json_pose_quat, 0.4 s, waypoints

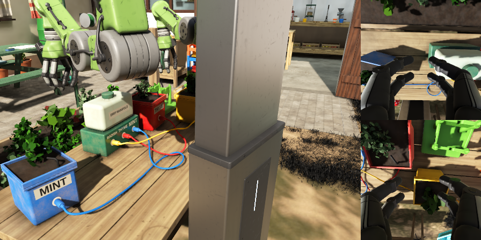R 496 -385 258, -10 -3 -99, 38 -93 -1, 70, tips 19 -43 147, 18 43 146, -18 43 147, -18 -43 147. L 500 131 287, 0 0 -100, 27 -96 0, 27, tips 18 22 146, 18 -22 147, -18 -21 146, -18 22 147. Base. Camera -420 568 542, 61 -69 -38, -75 -66 -1
{"right": {"position": [0.496, -0.385, 0.258], "rotation": [0.003, 0.980, 0.193, -0.052], "gripper": 0.070, "thumb": [0.019, -0.043, 0.147], "index": [0.018, 0.043, 0.146], "middle": [-0.018, 0.043, 0.147], "ring": [-0.018, -0.043, 0.147]}, "left": {"position": [0.500, 0.131, 0.287], "rotation": [0.000, -0.991, -0.137, 0.000], "gripper": 0.027, "thumb": [0.018, 0.022, 0.146], "index": [0.018, -0.022, 0.147], "middle": [-0.018, -0.021, 0.146], "ring": [-0.018, 0.022, 0.147]}, "base": [0.000, 0.000, 0.000]}

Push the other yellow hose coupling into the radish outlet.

{"right": {"position": [0.497, -0.487, 0.233], "rotation": [-0.007, 0.995, -0.070, -0.064]}, "left": {"index": [0.018, -0.021, 0.147], "middle": [-0.018, -0.022, 0.146]}}
